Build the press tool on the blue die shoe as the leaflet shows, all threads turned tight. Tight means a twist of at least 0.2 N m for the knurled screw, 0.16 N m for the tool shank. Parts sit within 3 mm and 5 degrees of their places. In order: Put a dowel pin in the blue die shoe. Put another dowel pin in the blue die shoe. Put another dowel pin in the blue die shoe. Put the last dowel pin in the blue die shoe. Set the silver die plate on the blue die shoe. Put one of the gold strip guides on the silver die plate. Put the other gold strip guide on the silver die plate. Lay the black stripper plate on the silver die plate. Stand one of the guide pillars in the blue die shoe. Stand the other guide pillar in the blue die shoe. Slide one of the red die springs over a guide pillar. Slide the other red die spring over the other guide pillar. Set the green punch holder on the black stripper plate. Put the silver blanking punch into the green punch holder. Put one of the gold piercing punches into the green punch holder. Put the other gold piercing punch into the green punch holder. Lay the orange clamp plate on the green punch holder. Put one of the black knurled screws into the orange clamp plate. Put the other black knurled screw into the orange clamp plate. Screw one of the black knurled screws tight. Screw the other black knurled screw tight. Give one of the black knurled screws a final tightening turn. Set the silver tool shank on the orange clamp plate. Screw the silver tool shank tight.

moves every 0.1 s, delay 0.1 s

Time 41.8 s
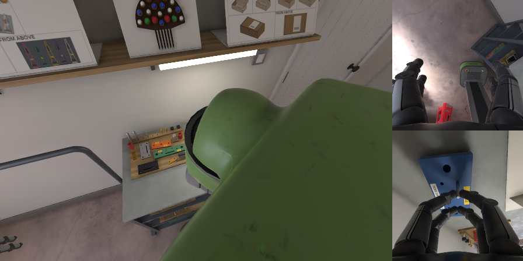C551 R556685411471596503490500401003t518492647i518511647m482505646r482494646e543605341 L342646233500600500548500588126t518574647i518426647m482426647r482574647e413602208 E439551

R501506499
R501508499
R500506498t500506497i500490496m500493497r500507497
R499502496t500502499i500497499m500498499r500502499
Rt500499500i500501500m500501500r500499500
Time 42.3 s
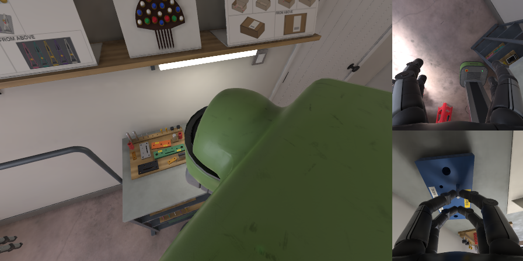C551 R556689411471596503490500401003t518492647i518511647m482505646r482494646e543604342 L342646233500600500548500588126t518574647i518426647m482426647r482574647e413602208 E439551

Rt500499500m500501500r500499500
R500499498t500498500i500502500m500502500r500498500
Rt500498500i500503500m500502500r500498500
Rt500495500i500506500m500507500r500494500
Rt500494499m500508500r500493500
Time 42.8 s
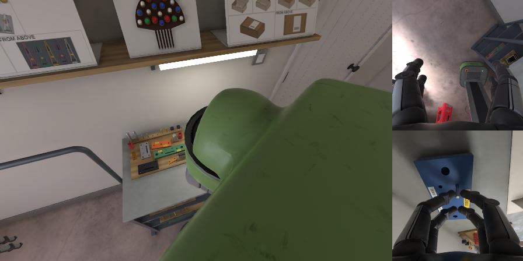C551 R556689411471596503490500401009t518488647i518513647m482508646r482491646e543605342 L342646233500600500548500588126t518574647i518426647m482426647r482574647e413602208 E439551

Ri500502499m500507500
Rt500498499r500496500
R500498499i500499500
R500494499m500501500
R501489500500500501500
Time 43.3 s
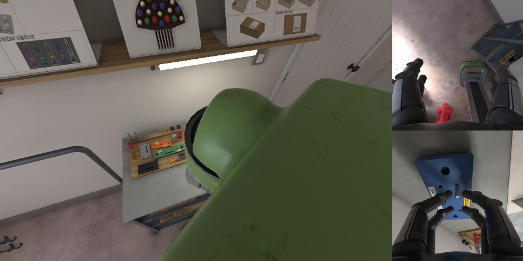C551 R556688411471596503490500401017t518483646i518516646m482516646r482484646e543605342 L342646233500600500548500588126t518574647i518426647m482426647r482574647e413602208 E439551

R501486499
R500485499
R500491498
Re497514496
Re498514496
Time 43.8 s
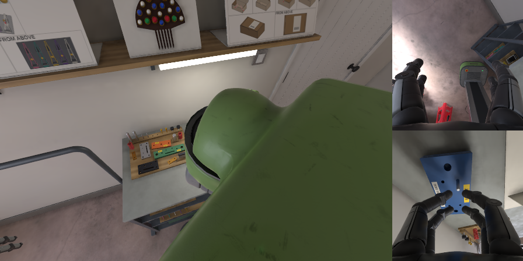C551 R556683411470595503490500401017t518483646i518516647m482516646r482484646e543605341 L342646233500600500548500588126t518574647i518426647m482426647r482574647e413602208 E439551

R500499498
hold
Re497515496
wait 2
R498489497500501500500
R494479494
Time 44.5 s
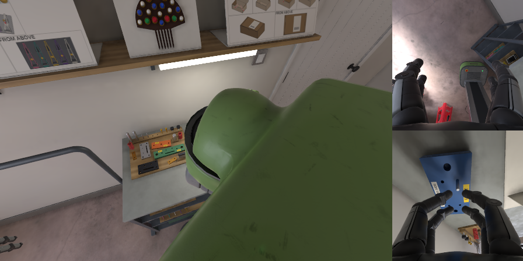C551 R556683411470595503490500401017t518483646i518516647m482516646r482484646e543605341 L342646233500600500548500588126t518574647i518426647m482426647r482574647e413602208 E439551

R484471487500503500500
R474466480500505500500
R467466475500506500500
R463469473499506501500
R461472472499506501500
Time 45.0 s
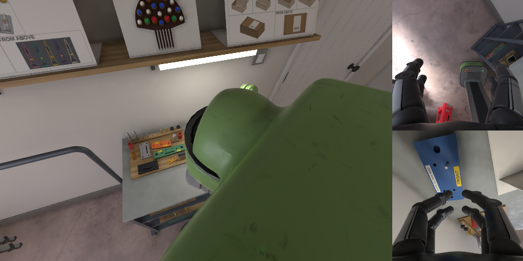C551 R546668404472596507482502402017t518483646i518516647m482516646r482484646e534614329 L342646233500600500548500588126t518574647i518426647m482426647r482574647e413602208 E439551

R460475473499506501500
R458479473499506501500
R455482475498505501500
R452487477498503501500
R449492481499502501500
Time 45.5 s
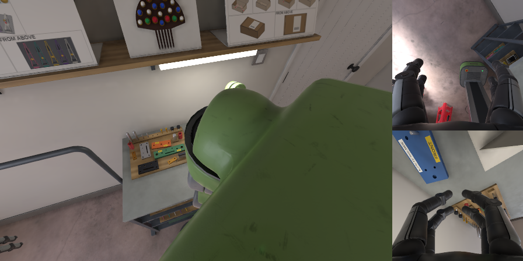C551 R524656391473596510471502404017t518483646i518516647m482516646r482484646e523620313 L342646233500600500548500588126t518574647i518426647m482426647r482574647e413602208 E439551

R448499485499500501500
R447506490499498501500
R448513495499497501500
R450516499500496501500
R450517501500497501500
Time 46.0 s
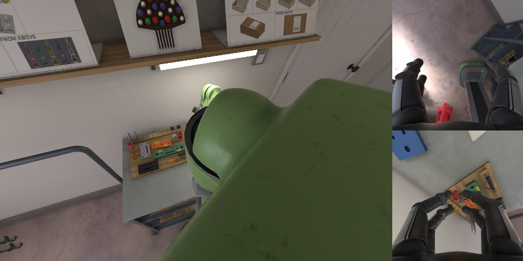C551 R496657384472596509472500404017t518483646i518516647m482516646r482484646e513625307 L342646233500600500548500588126t518574647i518426647m482426647r482574647e413602208 E439551

R450517503
R450516504
R449515505501502501500
R449514506501504501500
R449513507501505501500
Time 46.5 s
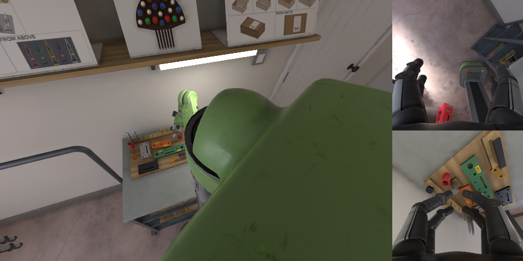C551 R469666386472596508474500404017t518483646i518516647m482516646r482484646e505629310 L342646233500600500548500588126t518574647i518426647m482426647r482574647e413602208 E439551

R449512508501507501500
R449512509501508501500
R449511509501509501500
R448510509501510501500
R449511510501511501500
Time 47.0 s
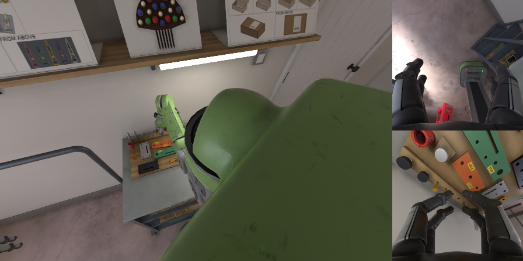C551 R441674391473596511462500408017t518483646i518516647m482516646r482484646e493628316 L342646233500600500548500588126t518574647i518426647m482426647r482574647e413602208 E439551

R450511510501510501500
R456510508501509501500
R465509506501507501500
R478507504501505501500
R489503502
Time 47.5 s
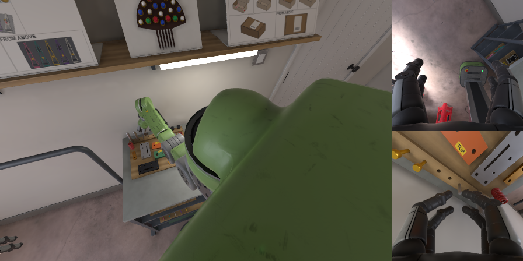C551 R417680396476596515447500415017t518483646i518516647m482516646r482484646e479620323 L343646233500600500548500588126t518574647i518426647m482426647r482574647e414602208 E439551

R497501501
R500501500
hold
hold
hold
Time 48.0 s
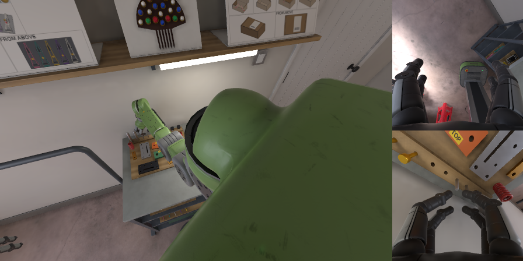C551 R414682396475595517445500416017t518483646i518516647m482516646r482484646e476618325 L343646233500600500548500588126t518574647i518426647m482426647r482574647e414602208 E439551

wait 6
R502499499
hold
hold
hold
R501504500
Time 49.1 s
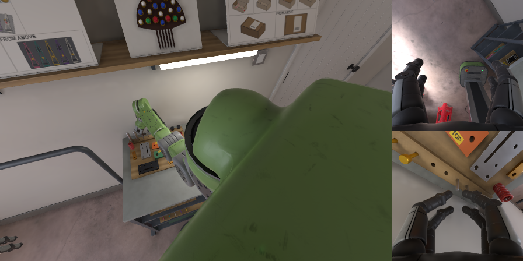C551 R414682397475595517445500416017t518483646i518516647m482516646r482484646e477619324 L343646233500600500548500588126t518574647i518426647m482426647r482574647e414602208 E439551

R501510500
R501512500500501500500
R501511499
R501506499
hold
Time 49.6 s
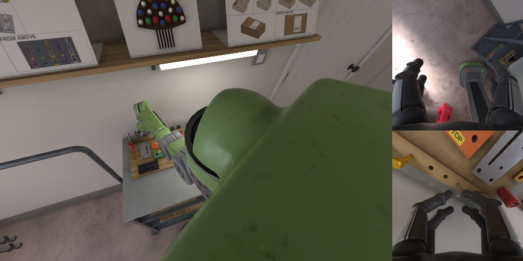C551 R414687397475595517445500417017t518483646i518516647m482516646r482484646e476618325 L343646233500600500548500588126t518574647i518426647m482426647r482574647e414602208 E439551

hold
R501499498t500502500i500497500m500498500r500502500
Rt500504500i500495500m500496500r500504500
Rt500504500i500495500m500496500
Rt500504500i500494499m500496500r500504500
Rt500504500i500494500m500496500r500504500
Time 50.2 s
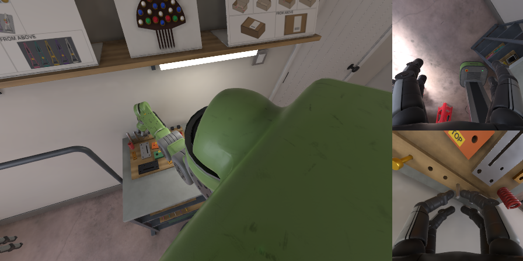C551 R414687397475595517445500417009t518487646i518512647m482513646r482487646e476619325 L343646233500600500548500588126t518574647i518426647m482426647r482574647e414602208 E439551

Rt500504500i500495500m500496500r500504500
Rt500499500i500501500m500495500r500504500
Rt500499500i500501499m500495500r500504500
Rm500495500r500504500
Rt500501500i500498499m500499500r500501500
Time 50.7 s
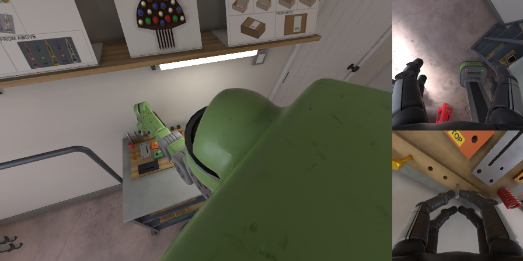C551 R414687397475595517445500417007t518488647i518511647m482507647r482492646e476619325 L343646233500600500548500588126t518574647i518426647m482426647r482574647e414602208 E439551

Rt500505498i500492497m500495497r500505497
Rt500509497i500487495m500490495r500510495
Rt500507497i500490496m500491496r500508496
R501497499r500508497
R501495499
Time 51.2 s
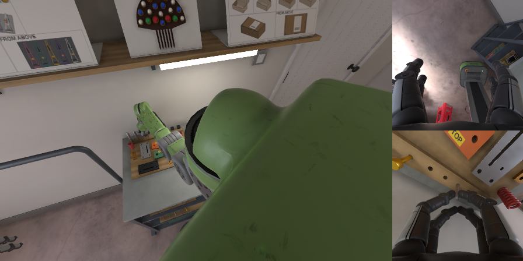C551 R414687397475595517445500417003t518489646i518508646m482505646r482494646e476619325 L343646233500600500548500588126t518574647i518426647m482426647r482574647e414602208 E439551

R501491499
R500488499m500492496
R500486499
R501488499
R501492499
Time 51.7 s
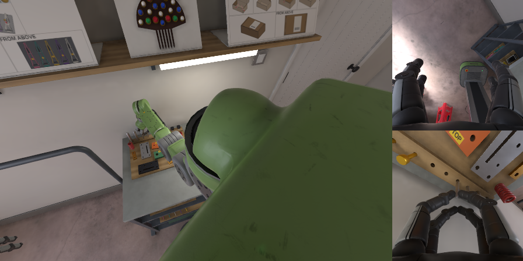C551 R414683397475595517445500417003t518489646i518508646m482505646r482494646e477618325 L343646233500600500548500588126t518574647i518426647m482426647r482574647e414602208 E439551

hold
hold
hold
R504490499
R510480500500502500500
R525476502500506500500t500507497i500490496r500509496
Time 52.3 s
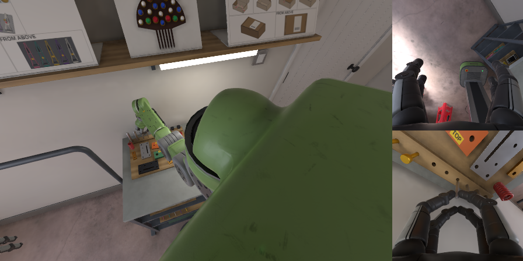C551 R414680397475595517445500417003t518489646i518508646m482505646r482494646e477618324 L343646233500600500548500588126t518574647i518426647m482426647r482574647e414602208 E439551

R539478504500509500500m500491496
R549484505500511500500
R553491507500512499500
R554497507500513499500
R554499507500513499500
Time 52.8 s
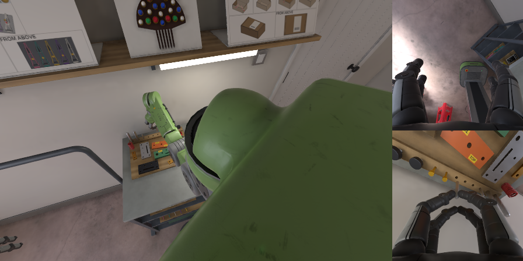C551 R434671400478595521432500427003t518489646i518508646m482505646r482494646e487624321 L343646233500600500548500588126t518574647i518426647m482426647r482574647e414602208 E439551

R554501507500513499500
R554502507500514499500
R554502507500514499500
R555502507500513499500
R554502507501513499500
